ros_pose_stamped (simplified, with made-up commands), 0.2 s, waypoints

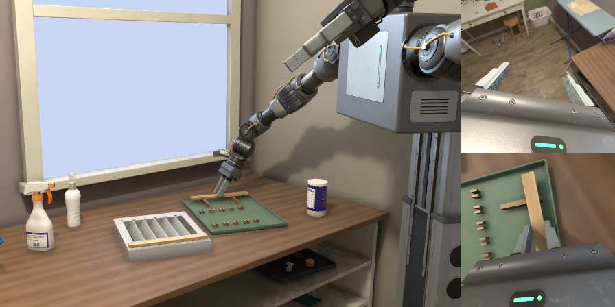R 374 -731 37, 50 9 -86, 18 -98 0, 25. L 474 496 610, 79 7 -61, -9 -97 -23, 110. Base. Camera 742 1266 630, -20 -96 -21, -98 20 1
right_pose: {position: {x: 0.3738, y: -0.7308, z: 0.0371}, orientation: {x: -0.961, y: -0.086, z: -0.263, w: 0.022}}
right_gripper: {position: 0.0245}
left_pose: {position: {x: 0.4740, y: 0.4960, z: 0.6097}, orientation: {x: -0.892, y: 0.090, z: -0.434, w: 0.084}}
left_gripper: {position: 0.1100}
base: {forward: 0.0000, left: 0.0000, turn_left: 0.000}

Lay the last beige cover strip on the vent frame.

right_pose: {position: {x: 0.3738, y: -0.7308, z: 0.0411}, orientation: {x: -0.961, y: -0.086, z: -0.263, w: 0.022}}
right_gripper: {position: 0.0000}
left_pose: {position: {x: 0.4733, y: 0.4968, z: 0.6086}, orientation: {x: -0.892, y: 0.090, z: -0.434, w: 0.084}}
